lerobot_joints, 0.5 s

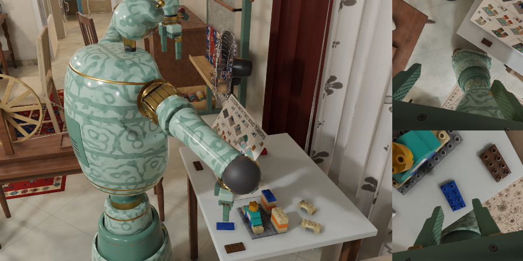R joints 34 80 -75 135 -156 78 85, 258 -324 77, -1 0 -100, -69 -72 1, 46. L joints 131 55 -85 124 -106 134 -154, 352 225 484, 1 2 -100, 1 -100 -2, 110. Torso joints 333. Base. Camera -320 -1088 932, 45 75 -49, 85 -52 -1
{"right_j1.pos": 34.3, "right_j2.pos": 79.6, "right_j3.pos": -75.1, "right_j4.pos": 135.2, "right_j5.pos": -155.7, "right_j6.pos": 78.2, "right_j7.pos": 85.3, "right_grip.pos": 42, "left_j1.pos": 130.5, "left_j2.pos": 54.8, "left_j3.pos": -84.6, "left_j4.pos": 124.4, "left_j5.pos": -105.7, "left_j6.pos": 133.5, "left_j7.pos": -154.1, "left_grip.pos": 100, "t1.pos": 332.7, "forward.pos": 0.0, "left.pos": 0.0, "turn_left.pos": 0.0}

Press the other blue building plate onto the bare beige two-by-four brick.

{"right_j1.pos": 33.7, "right_j2.pos": 74.8, "right_j3.pos": -77.7, "right_j4.pos": 133.7, "right_j5.pos": -161.2, "right_j6.pos": 79.7, "right_j7.pos": 77.3, "right_grip.pos": 42, "left_j1.pos": 130.5, "left_j2.pos": 54.8, "left_j3.pos": -84.6, "left_j4.pos": 124.4, "left_j5.pos": -105.7, "left_j6.pos": 133.5, "left_j7.pos": -154.1, "left_grip.pos": 100, "t1.pos": 332.8, "forward.pos": -0.3, "left.pos": -0.1, "turn_left.pos": 0.0}
